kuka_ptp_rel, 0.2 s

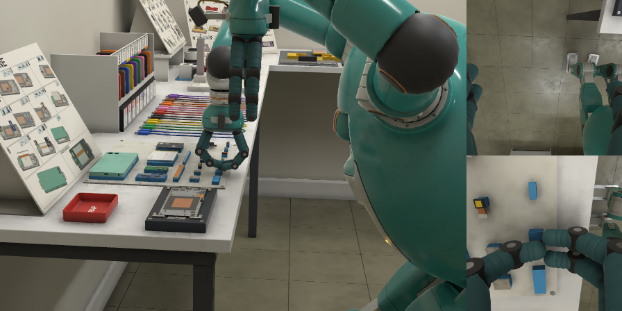R joints 130 70 -105 129 -86 67 82, 406 -153 777, 0 -1 -100, -100 -2 0, 0, tips 0 -7 129, 12 7 131, -12 7 130. L joints 133 117 -63 122 -55 115 -47, 321 382 1038, 0 0 -100, 0 -100 0, 126, tips 0 75 145, 12 -74 147, -12 -74 147. Torso joints 338. Base. Camera 250 1468 1251, 8 -96 -26, -100 -9 2

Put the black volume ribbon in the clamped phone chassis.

R: PTP_REL {A1 1.05, A2 -1.10, A3 1.09, A4 -0.63, A5 1.75, A6 0.93, A7 0.39}
